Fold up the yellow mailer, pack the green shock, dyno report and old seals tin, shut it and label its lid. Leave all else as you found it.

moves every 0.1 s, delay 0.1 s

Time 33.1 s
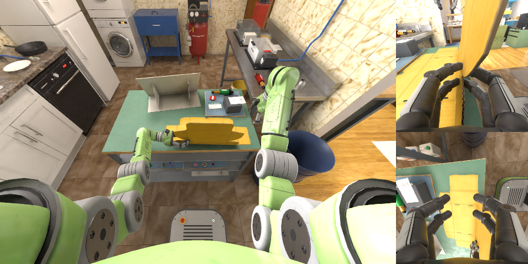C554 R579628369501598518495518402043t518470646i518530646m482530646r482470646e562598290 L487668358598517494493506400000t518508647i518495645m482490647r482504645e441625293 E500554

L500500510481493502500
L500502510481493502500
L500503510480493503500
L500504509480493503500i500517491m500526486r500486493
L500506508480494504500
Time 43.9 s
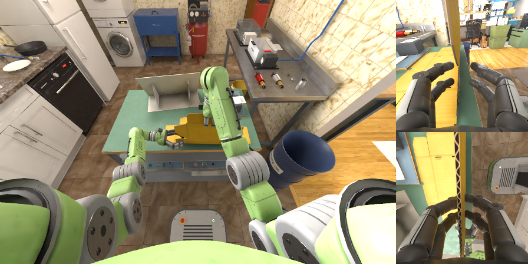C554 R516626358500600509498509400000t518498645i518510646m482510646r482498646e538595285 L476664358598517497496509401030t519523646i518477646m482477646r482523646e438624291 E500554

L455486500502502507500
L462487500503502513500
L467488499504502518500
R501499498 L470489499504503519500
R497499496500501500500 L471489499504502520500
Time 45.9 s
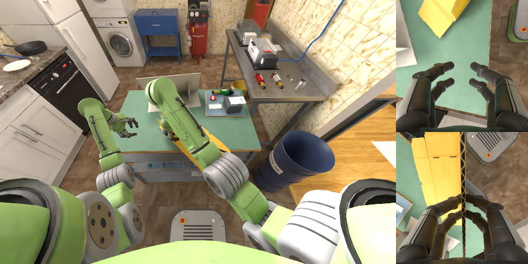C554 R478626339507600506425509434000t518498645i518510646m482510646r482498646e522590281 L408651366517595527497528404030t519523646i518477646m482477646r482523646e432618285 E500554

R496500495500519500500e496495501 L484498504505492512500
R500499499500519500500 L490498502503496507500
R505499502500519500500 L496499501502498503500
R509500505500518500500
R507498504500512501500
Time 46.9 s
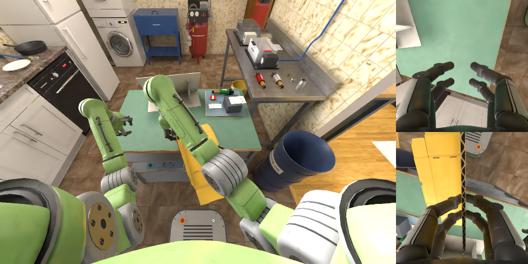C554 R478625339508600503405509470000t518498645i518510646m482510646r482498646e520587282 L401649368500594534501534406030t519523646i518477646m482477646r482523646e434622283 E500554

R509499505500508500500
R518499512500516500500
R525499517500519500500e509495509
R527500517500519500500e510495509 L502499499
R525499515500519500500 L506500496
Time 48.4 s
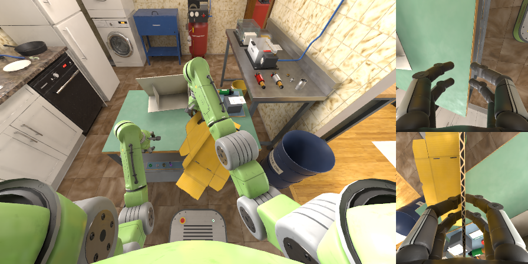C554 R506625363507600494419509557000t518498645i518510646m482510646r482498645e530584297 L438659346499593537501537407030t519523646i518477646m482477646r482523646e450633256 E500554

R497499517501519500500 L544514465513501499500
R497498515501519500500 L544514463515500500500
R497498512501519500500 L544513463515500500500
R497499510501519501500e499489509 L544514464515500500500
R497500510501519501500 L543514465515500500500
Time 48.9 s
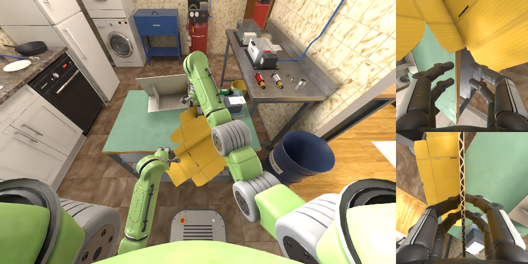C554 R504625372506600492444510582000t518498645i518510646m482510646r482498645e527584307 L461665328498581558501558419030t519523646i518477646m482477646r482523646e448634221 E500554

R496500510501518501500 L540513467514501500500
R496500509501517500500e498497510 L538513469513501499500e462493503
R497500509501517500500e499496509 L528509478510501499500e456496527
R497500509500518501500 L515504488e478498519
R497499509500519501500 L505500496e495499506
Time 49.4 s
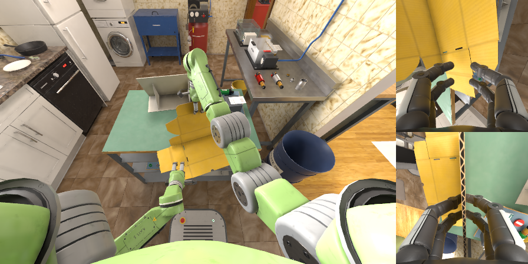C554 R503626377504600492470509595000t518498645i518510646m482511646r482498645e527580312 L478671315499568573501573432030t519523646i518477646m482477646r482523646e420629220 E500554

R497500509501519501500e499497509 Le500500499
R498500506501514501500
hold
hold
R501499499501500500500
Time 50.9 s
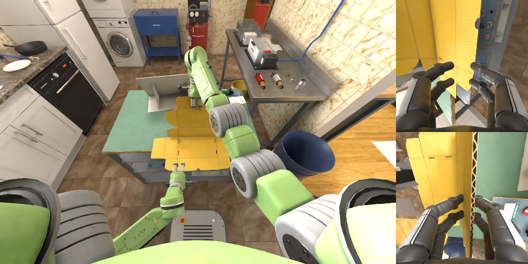C554 R501627386500600491498509600000t518498645i518510646m482511646r482499645e526577320 L479671314499567574501574433030t519523646i518477646m482477646r482523646e418629221 E500554

R501500499 L502502499
R501500501 L510512500
R501500503 L518523503501499500500
R501500504 L518528509
R501500504t500518489i500472485m500471483r500527482 L513525513500499500500
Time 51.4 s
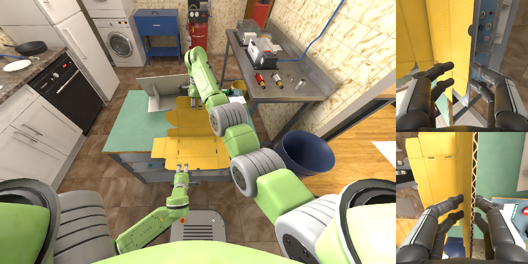C554 R501628388500600491498509600000t518498645i518510646m482511646r482499645e526577320 L484678315498567575502575434030t519523646i518477646m482477646r482523646e420631225 E500554

Rt500506497i500490496m500489496r500510495 L507515509
Rt500499500i500501500m500501500r500499500
Rt500499500
R500499498500500500500t500498500i500501500m500501500r500499500
Ri500501499m500501499r500498499
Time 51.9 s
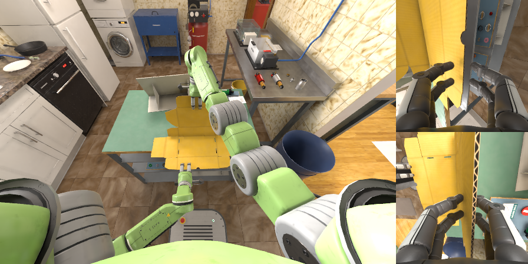C554 R501628388500600492498508600001t518496646i518513647m482513647r482496646e526576321 L486683318498567574502575433030t519523646i518477646m482477646r482523646e425634227 E500554

Rt500493500i500505500m500505500r500493500
Rt500486501i500511500m500512500r500484501
Rt500482501i500515500m500515500r500481501
Rt500481500i500518500m500517500r500480500
Rt500482500i500518500m500518500r500481500
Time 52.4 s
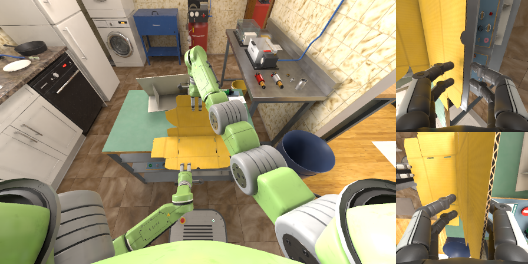C554 R501628388500600491498509600025t518482647i518523646m482524647r482483646e526576321 L486683318498567574502574433030t519523646i518477646m482477646r482523646e425634227 E500554

Rt500482500i500519500m500519500r500481500
Rt500482500i500519500m500519500r500481500
Rt500482500i500519500m500518500r500481500
Rt500483500i500518500m500518500r500481500
Rt500484500i500517500m500517500r500482500
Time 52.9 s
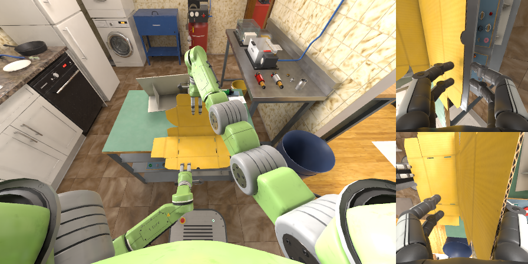C554 R501628388500600491498509600089t518450647i518555647m482554647r482451647e526576321 L486683318498567574502574433030t519523646i518477646m482477646r482523646e425634227 E500554

Rt500489500i500509500m500510500
Ri500503500m500503500
Ri500497500m500497500
hold
hold
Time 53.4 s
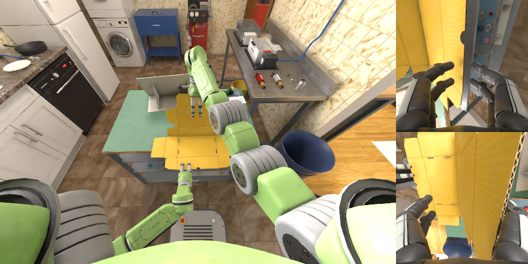C554 R501628388500600491498509600113t518436647i518565647m482565647r482436647e526576321 L486683318498567574502574433030t519523646i518477646m482477646r482523646e425634227 E500554

hold
R503499499
R510499499
R521498499
R537497500
R550496500
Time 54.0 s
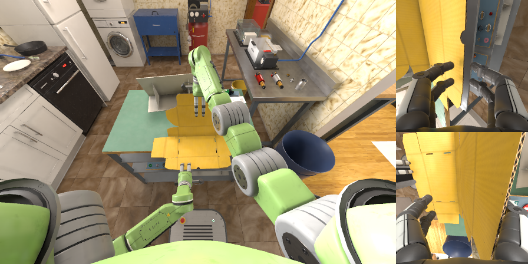C554 R507628389500600491498509600112t518436647i518564647m482564647r482436647e528577321 L486683318498567574502574433030t519523646i518477646m482477646r482523646e425634227 E500554

R556497500
R556497500
R556496501
R554496500e527494499
R541499493500495500500 Le501500500
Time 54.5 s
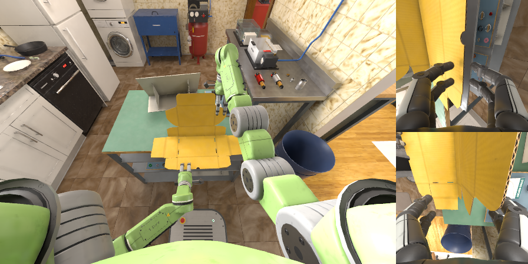C554 R535626390500600492498508600112t518436647i518564647m482564647r482436647e542579319 L486683318498567574502574433030t519523646i518477646m482477646r482523646e425634227 E500554

R527502486500490500500
R513505479500485500500
R504504476501482501500
R500507474501481501500
R500507474500481501500
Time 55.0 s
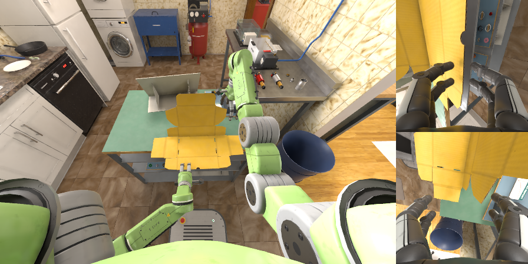C554 R545628381500600493475507597112t518436647i518564647m482564647r482436647e549582311 L486683318498567574502574433030t519523646i518477646m482477646r482523646e425634227 E500554

R500507474500480501500
R501507474500480501500
R500507474500481501500
R500507474500481501500
R497508477500480501500
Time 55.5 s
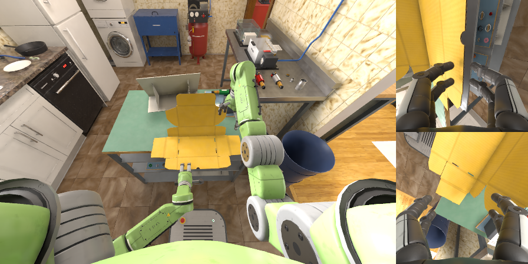C554 R546632368500600495443504582112t518436647i518564647m482564647r482436647e549587297 L486683318498567574502574433030t519523646i518477646m482477646r482523646e425635227 E500554

R494510481500480501500e498512483 Le500499500
R488513488500480501500e496516490 Le500498500
R483516495501481500500
R480517499501481500500
R480517499501481501500
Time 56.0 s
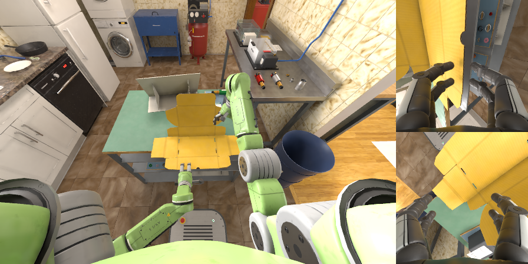C554 R540639362501600497417502556112t518436647i518564647m482564647r482436647e547594289 L486683318498567574502574433030t519523646i518477646m482477646r482523646e425634227 E500554

R481516498501481501500
R481516498501481501500
R480516498501481501500
R480516498501481501500
R481516499501481501500
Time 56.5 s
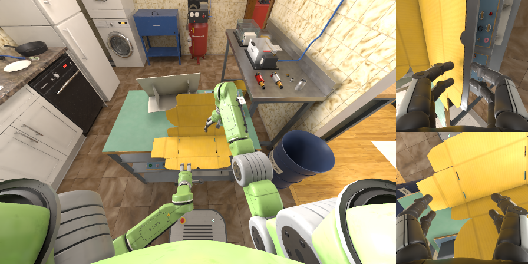C554 R530648362501600498403501524112t518436647i518564647m482564647r482436647e544599288 L486683318498567574502574433030t519523646i518477646m482477646r482523646e425634227 E500554

R482518499501481501500
R482524501502485500500
R482532503501490500500
R483541505501495501500e493514505
R486548507
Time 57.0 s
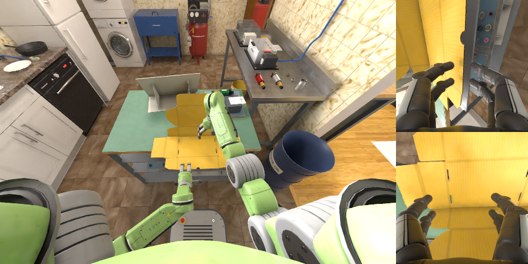C554 R520662363501600499400501497112t518436647i518564647m482564647r482436647e540605289 L486683318498567574502574433030t519523646i518477646m482477646r482523646e425634227 E500554

R492549508
R498545507
R501535504
R501524501
R502516498m500499500
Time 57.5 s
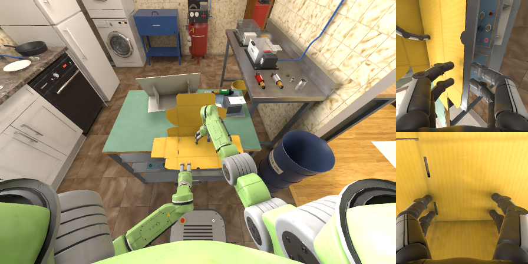C554 R517682367500600500400500497113t519435647i518564647m482565647r482434646e538612293 L486683318498567575502575433030t519523646i518477646m482477646r482523646e425634228 E500554

R502517497r500502501
Rt500502500r500503501 L500501503
Rr500504501
L500500504
Rt499503501r500505501 L499499516
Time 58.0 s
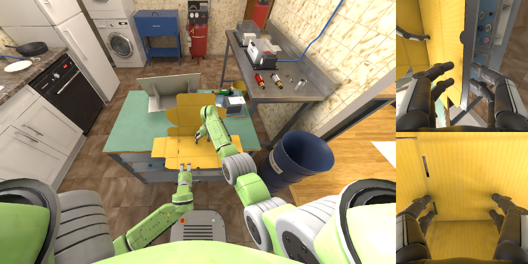C554 R516682368500600501400500497113t519435646i518564646m482564646r482434646e538612295 L486683319498567575502575434030t519523646i518477646m482477646r482523646e425634229 E500554

Rm500499500 L498497527
Rr500506501 L498484522
Rt499504502i500500501r500506502 L499471512
R502516497 L500465512i500501500
Rr500507503e501505497 L500465518t500494498i500507498m500506499r500492498e515505506
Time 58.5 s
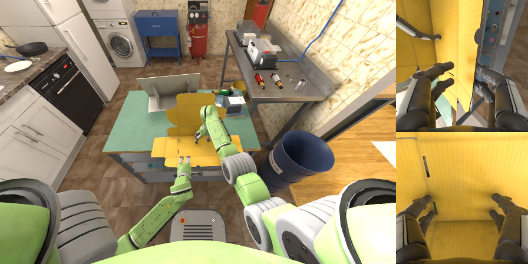C554 R516682368500600501400500497113t519435646i518564646m482565646r482434646e538612295 L485675327498567574502574433033t519526647i518477646m482477646r482526647e431635227 E500554

Rm500498501r500507502 L500468526t500490497i500512497m500511497r500484496
Rt499504501 L499474532499499500500t500487496i500514495m500514495r500481494
Rr500507502 L499484538495499500500t500490497i500508497m500508497r500485495
L499494541491500500500t500496500i500501501m500501501r500493499
Rt499504501r500507502 L499505541489500500500i500497502m500497502r500497500
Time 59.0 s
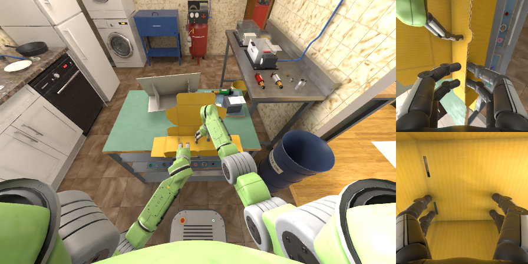C554 R517681369500600501400500497113t519436647i518565646m482565646r482435646e538611295 L484662342498570571503571430009t519515644i518491642m482489642r482516644e442637234 E500554

Ri500499501m500497501r500508502 L499514539487500500500t500502501i500495502m500495502r500499500
L499524534486500499500t500506502i500490503m500491503r500505502
L499525525488500499500t500507502i500489503m500490503r500508502
Ri500498501 L500510504498500500500t500507502r500509503
L501496486509500501500t500507502i500496500r500509502
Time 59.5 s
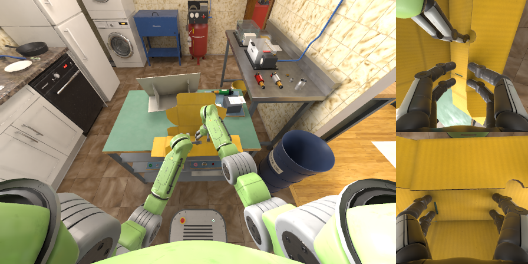C554 R517681369500600501400500498113t519436647i518565646m482565647r482435647e537611295 L484669357499583556503556417023t519519645i518479647m482479647r482518645e455638255 E500554

Rm500496500r500509501 L501491473516500501500t500507502m500499500r500509502
L501488466519500501500r500507502
L501493462519500501500t500499500
Ri500497501m500497501r500508502 L501498461518500501500
L498499462513500500500r500497499
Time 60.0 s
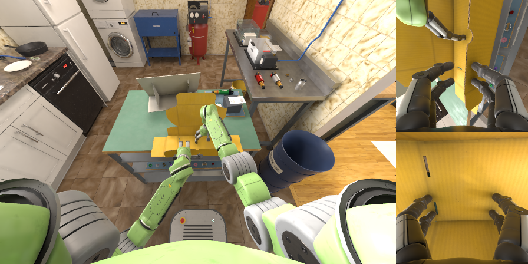C554 R517681369500600501400500498113t519436647i518565646m482563646r482436646e538611295 L485663341497564577502577436032t519525647i518477646m482477647r482528648e443638235 E500554

L495498465r500495499
Ri500497502m500498501 L496498478502501500500
hold
hold
Rt498505501m500499501 L500501502
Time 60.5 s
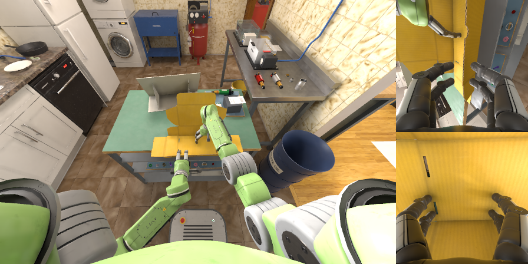C554 R517681369500600501400500498113t519436647i518565647m482563647r482436646e538611295 L483662329498557582502582443031t519524647i518477646m482477647r482524647e429634226 E500554

Ri500497501
hold
Ri500496501 L500501502
Rm500499500 L500502504
Rr500507503
Rt499505501 L500502503
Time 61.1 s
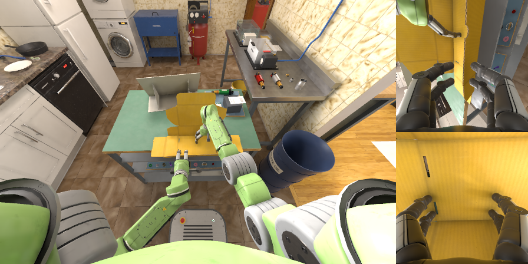C554 R517681369500600501400500498113t518436647i518565647m482563647r482436646e538611295 L483663329498557582502582443031t519524647i518477646m482477647r482523647e429634226 E500554

Ri500496501m500500501
Rt500504501m500501500r500508502
Ri500496501 L500501501499500501500t500502500i500498501m500497500r500502500
Rt501503501 L496501495496502507500t500507500i500492501m500492500r500508500
L493501488494505513500t500513500i500487500m500487500r500513500
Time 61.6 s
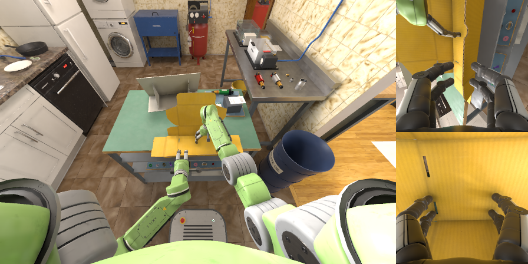C554 R517681369500600502400500497111t517437647i518564646m482563647r482436647e538611295 L483663329497557582501582443031t519524647i518477647m482477647r482524647e429634226 E500554

Rm500501500 L491502484492506516500t500516500i500483500m500484500r500516500
Rt501503501m500502500 L491503484491506516500t500517499i500482499m500482499r500518499
L492503484491506516500t500517499i500482499m500482499r500518499
Rt501502501 L491502484491506516500t500517500i500482500m500481500r500518500
Rt502502501 L491502484491507516500t500516500i500482500m500481500r500518500
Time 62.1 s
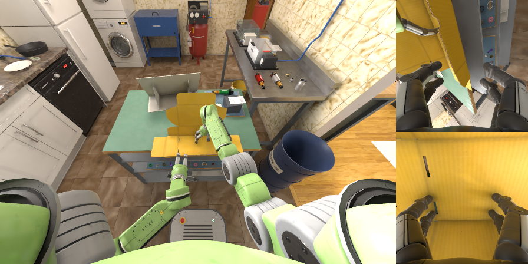C554 R517681369500600502400500497111t518437647i518564646m482563647r482436647e538611295 L478664319488566574471569434083t519550646i518451647m482451646r482549647e425632227 E500554

Rr500508501 L491503484490508515500t500518500i500482500m500482500r500518500
Ri500495501m500503499 L491503485490508514500t500513500i500484499m500484499r500516499
Rt501502500 L490503486489508514500m500490500
L488503491489509513500t500506500m500496500
Ri500495502m500503500r500506501 L485504497489510512500t500503499
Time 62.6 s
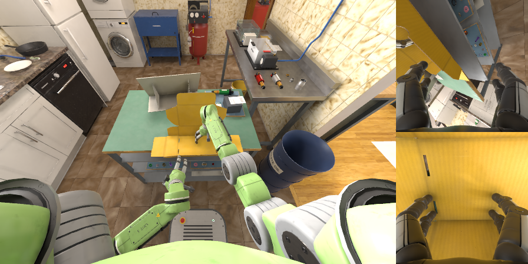C554 R517681369500600501400500496112t519437647i518564646m482564646r482437647e538611295 L472665310480574564445546430126t519572647i518427646m482426646r482573646e422629227 E500554

Rt501502500m500501500 L482504501489511511500t500501499
Rt501502501m500499501 L481505503489511511500t500499500
Rr500506502 L480505504489512510500
Rt500501501m500498500 L480505504489513510500
Ri500495502 L480505504489513510500
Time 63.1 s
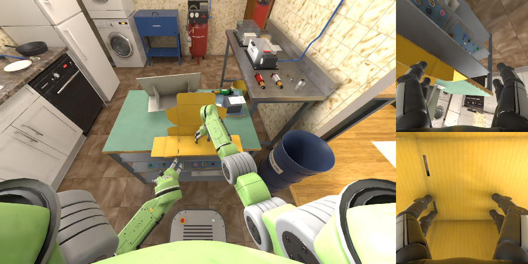C554 R516681369500600501400500496112t519436647i518564646m482565647r482437646e538611295 L462667310477581554424520437126t519574646i518426646m482426647r482574646e427628219 E500554

L481505504489513509500
L482505505489512508500
Rr500506502 L483505505490512508500
L486504506492510506500
L490503507494508504500
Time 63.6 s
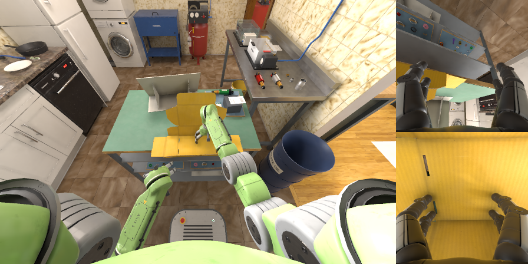C554 R516681369500600501400500496112t519436647i518564646m482564646r482436646e538611295 L452670311475587543411497455126t519574647i518426646m482426647r482574646e438629215 E500554

L492502508495508503500
L492502508495508503500
L493502508495507503500
Ri500496502 L493502509495507503500
L493502508495507503500
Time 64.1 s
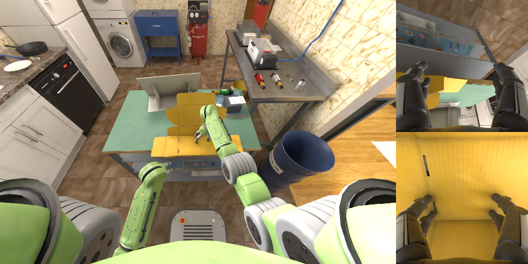C554 R516681369500600501400500496112t519436647i518564647m482564646r482436647e538611295 L447671315476589539406488469126t519574647i518426646m482426647r482574646e445630217 E500554

L493502508495507503500
L493502508495507503500
Rt499501500r500505502 L492502508495508503500
L492502509495508503500
L493502508495507503500
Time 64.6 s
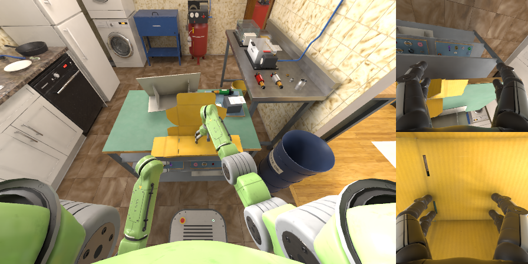C554 R516681369500600501400500496111t519436647i518564647m482564646r482436647e538611295 L443672318477591534403481484126t519574647i518426646m482426647r482574646e449632222 E500554

R503517496
L499501502
L500501502500500500500
hold
hold
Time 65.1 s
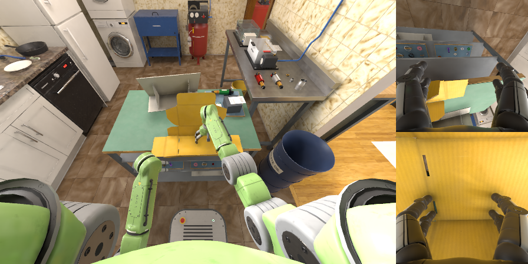C554 R516681369500600502400500496111t518436647i518564647m482564646r482436647e538611295 L441672320477592532403479489126t519574647i518426646m482426647r482574646e451633225 E500554

Ri500497501
hold
L502501501
hold
Rt500501500
hold
Rr500504501
hold
L500502510
Rt501501501r500504502 L500504525
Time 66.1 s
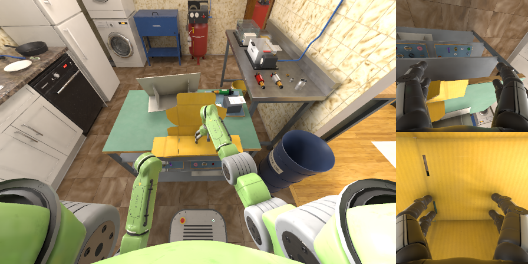C554 R516681369500600502400500496111t518436646i518564647m482564646r482436646e538611295 L442673319476592532403479489126t519574647i518426646m482426647r482574646e451633225 E500554

L499504534
L499503535500501499500
L500501534500501498500
L500500534500501498500
L503500532498501496500
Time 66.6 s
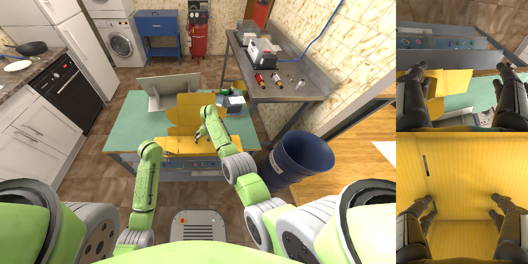C554 R516681369500600501400500496111t518436647i518564647m482564646r482436647e538611295 L441674336478592532402481490126t519574647i518426646m482426647r482574646e452636240 E500554

Ri500498501 L507502530493501494500
L510502527490502492500
L511501527490502491500
Rr500504501 L517502522489502492500
Rt500501500 L527502514489501493500m500498499
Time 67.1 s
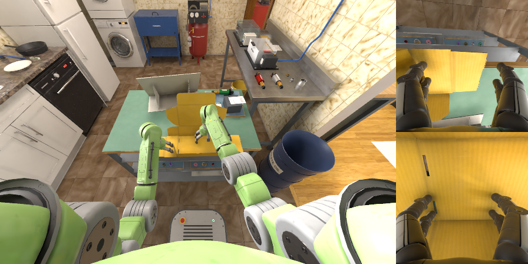C554 R516681369500600501400500496111t519436647i518564646m482564646r482436647e538611295 L446675350491598519400492495126t519574647i518426646m482427647r482574646e452634261 E500554

Ri500498502 L536504508488501494500
L538504506488500495500
L535503504491500496500
L528503498i500496499m500501500
Ri500498501 L519504493
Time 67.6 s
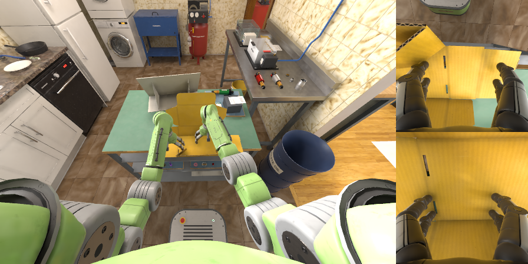C554 R516681368500600501400500496111t518436647i518564647m482564646r482436646e538611294 L463676352499600501400499497126t519574647i518428647m482425646r482574646e455627276 E500554

L509503491i500496499
L500501498
Rr500503501 L490499509
L478499513
L465499507i500501500
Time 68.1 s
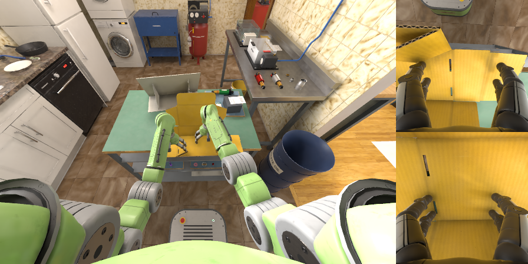C554 R516681369500600501400500496111t518436647i518564647m482564646r482437646e538611295 L464677352500600501400500497126t519574647i518424646m482427646r482574646e456627276 E500554

L456500501i500501501
L453500499500500500500i500501501
L456502502501500500500i500501500
Ri500499500r500503502 L461503509503500501500
L466504514505500501500i500501500
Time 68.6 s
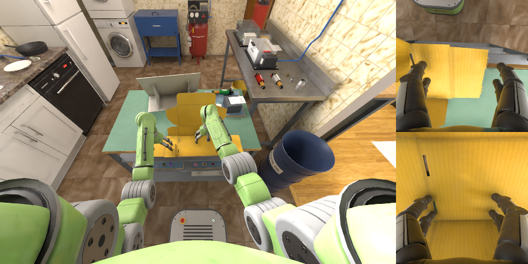C554 R516681369500600501400500496111t518436647i518564647m482564646r482436646e538611295 L442677353501600502400501497126t519574647i518426647m482427646r482574646e450627277 E500554

Rt500500501r500503502 L468503515506500501500
Ri500499501r500503502 L475503522506500501500
L487502536505500501500
Rt500501500 L497502535
Rr500503501 L501500520
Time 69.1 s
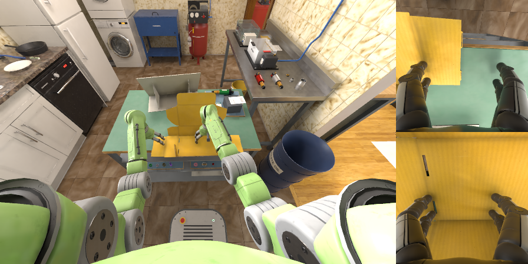C554 R517681369500600501400500496112t518436647i518563646m482564646r482436647e538611295 L429678366501599510400501497126t519574647i518426647m482427646r482574646e445627284 E500554

L502500506
L502500501501500501500
Ri500500501 L502501501
hold
Rt500501499
